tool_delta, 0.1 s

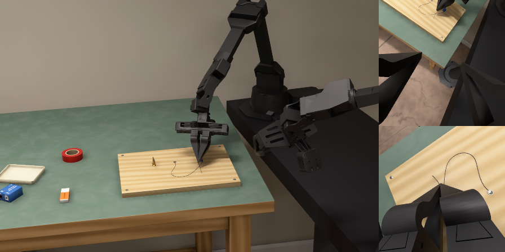R 3 798 1592, -13 76 -63, -98 1 20, 0. L 174 668 1376, -32 74 59, 87 -2 50, 66. Camera 836, -1 40 92, 100 3 0

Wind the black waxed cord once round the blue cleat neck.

R515461511506499492500 L500500500500500500500
